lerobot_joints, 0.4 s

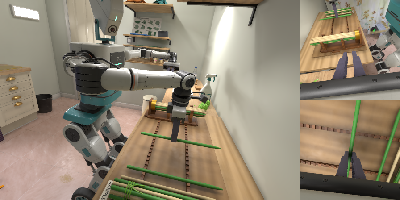R joints 94 49 -95 85 -85 86 -144, 525 -288 95, 1 5 -100, -1 -100 -5, 11. L joints 104 75 -104 87 -32 81 -84, 441 283 217, -2 -82 -58, -100 2 0, 16. Torso joints 305. Base. Camera 495 -810 467, -16 91 -38, 98 20 8
{"right_j1.pos": 94.2, "right_j2.pos": 48.7, "right_j3.pos": -95.4, "right_j4.pos": 84.7, "right_j5.pos": -84.9, "right_j6.pos": 86.1, "right_j7.pos": -143.5, "right_grip.pos": 9, "left_j1.pos": 104.1, "left_j2.pos": 74.7, "left_j3.pos": -104.5, "left_j4.pos": 87.1, "left_j5.pos": -31.9, "left_j6.pos": 81.2, "left_j7.pos": -84.3, "left_grip.pos": 13, "t1.pos": 304.6, "forward.pos": 0.0, "left.pos": 0.0, "turn_left.pos": 0.0}

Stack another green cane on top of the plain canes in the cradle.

{"right_j1.pos": 92.9, "right_j2.pos": 40.3, "right_j3.pos": -90.7, "right_j4.pos": 82.9, "right_j5.pos": -80.2, "right_j6.pos": 84.0, "right_j7.pos": -137.3, "right_grip.pos": 6, "left_j1.pos": 104.1, "left_j2.pos": 74.7, "left_j3.pos": -104.5, "left_j4.pos": 87.1, "left_j5.pos": -31.9, "left_j6.pos": 81.1, "left_j7.pos": -84.4, "left_grip.pos": 13, "t1.pos": 305.0, "forward.pos": -0.1, "left.pos": 0.0, "turn_left.pos": 0.0}
